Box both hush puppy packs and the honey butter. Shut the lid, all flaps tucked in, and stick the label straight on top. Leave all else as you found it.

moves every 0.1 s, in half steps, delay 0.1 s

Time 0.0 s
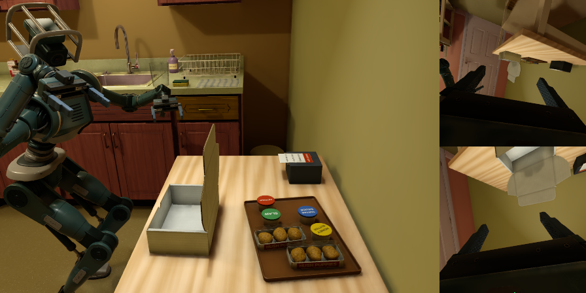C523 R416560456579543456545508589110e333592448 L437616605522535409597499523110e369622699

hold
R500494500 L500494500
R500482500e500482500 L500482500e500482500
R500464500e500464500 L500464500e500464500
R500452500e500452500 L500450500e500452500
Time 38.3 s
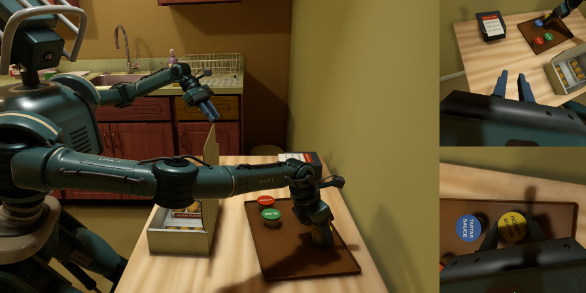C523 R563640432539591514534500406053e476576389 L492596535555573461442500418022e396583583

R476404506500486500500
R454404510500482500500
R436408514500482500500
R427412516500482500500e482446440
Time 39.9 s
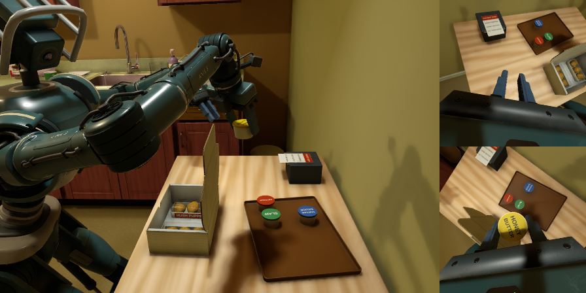C523 R508570444528591531575500433053e464542360 L492596535555573461442500418022e396583583

R395490522500482500500e486486485
R392500522499482501500e486484488
R393506521499482501500
R410526519501482501500
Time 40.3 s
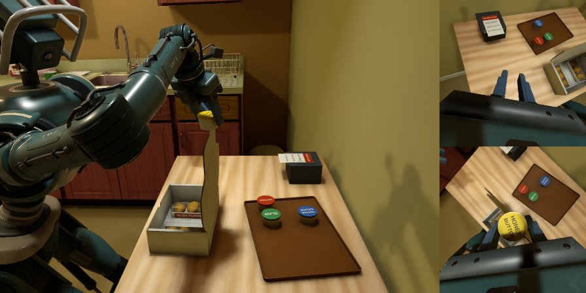C523 R489568447524591534582500442053e461540358 L492596535556573461442500418022e396583583

R432550515501482501500
R457580510501482501500
R477598508500482500500e510542490
R487610507500482500500e510546490
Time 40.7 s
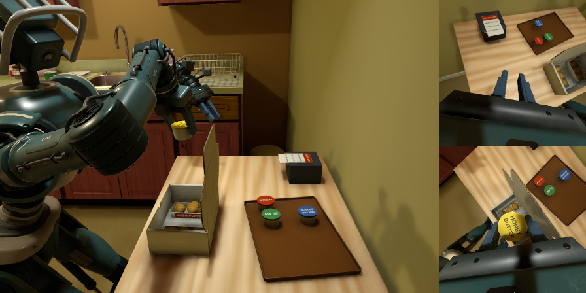C523 R473577450520591537588500453053e462543356 L492596535556573461442500418022e396583583

R489614505499482501500e512552492
R489614505500482503500e511556497
R490612504501482501500e508556500
R490612504500482500500
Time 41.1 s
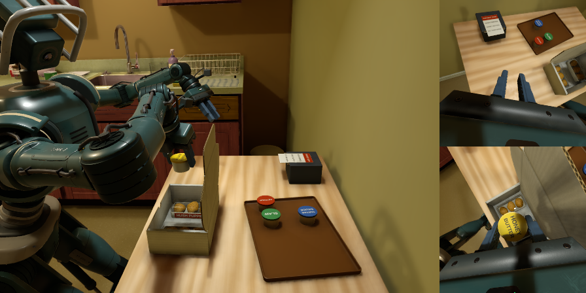C523 R470604452513591539594501467053e465557355 L492596535555573461442500418022e396582583

R490604504500484500500
R494564503500490500500
R497522500
hold
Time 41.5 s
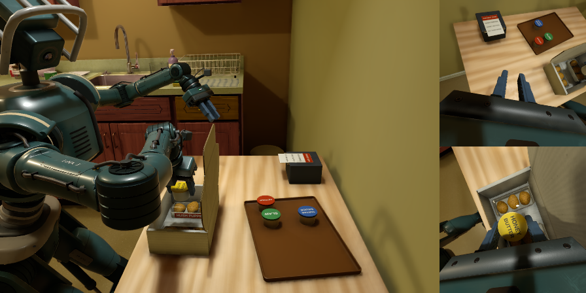C523 R469621452509591541597501476053e466564355 L492596535555573461442500418022e396582583

hold
hold
hold
R509520497
R514544498
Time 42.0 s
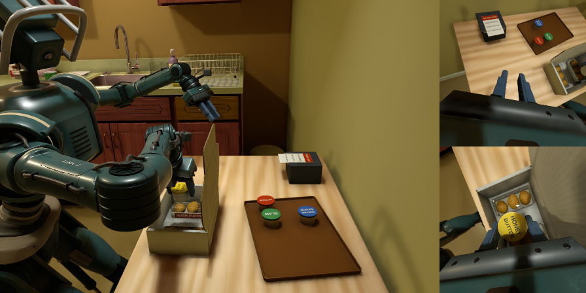C523 R469622452509591541597501476053e465565355 L492596535556573461442500418022e396582583

R511564497
R504568499
R499568499e501530504
R499560499e501526507
